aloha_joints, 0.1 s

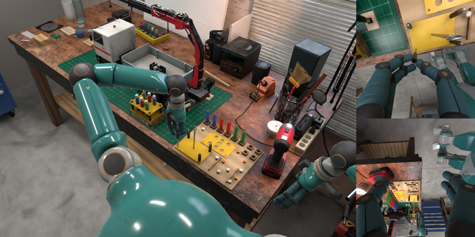R joints 117 100 -61 134 124 -78 -108, 361 -191 989, 4 33 -94, -99 12 0, 110, tips 0 -64 146, 12 63 147, -12 63 147. L joints 147 93 -107 129 -72 81 -53, 406 260 930, 4 2 -100, -40 -92 -3, 1, tips 0 8 146, 12 -14 147, -12 -6 146. Torso joints 366. Base. Camera -227 -184 1735, 60 41 -69, 57 -82 0
[2.570, 1.625, -1.874, 2.251, -1.253, 1.420, -0.923, 0.01, 0.000, 0.008, 0.146, 0.012, -0.014, 0.147, -0.012, -0.006, 0.146, 2.046, 1.742, -1.065, 2.337, 2.165, -1.366, -1.891, 0.87, 0.000, -0.064, 0.146, 0.012, 0.063, 0.147, -0.012, 0.063, 0.147, 0.366, 0.000, 0.000, 0.000]

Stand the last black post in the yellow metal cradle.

[2.565, 1.623, -1.876, 2.270, -1.279, 1.411, -0.902, 0.00, 0.000, 0.005, 0.145, 0.012, -0.009, 0.146, -0.012, -0.006, 0.146, 2.046, 1.742, -1.065, 2.337, 2.164, -1.367, -1.891, 0.87, 0.000, -0.064, 0.146, 0.012, 0.063, 0.147, -0.012, 0.063, 0.147, 0.366, 0.000, 0.000, 0.000]
